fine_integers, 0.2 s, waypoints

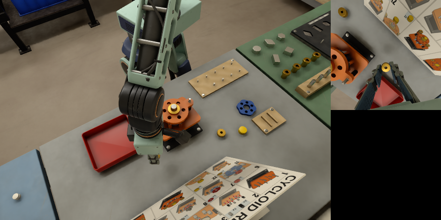R 376 -394 91, -1 0 -100, 68 -74 -1, 27. Base. Camera 566 -515 682, -39 36 -85, 73 69 -4
37575,-39390,9086,-29195,-11402,79,2724,0,0,0

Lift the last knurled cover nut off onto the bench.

38252,-40294,3423,-30913,-6312,-61,0,-41,9,0
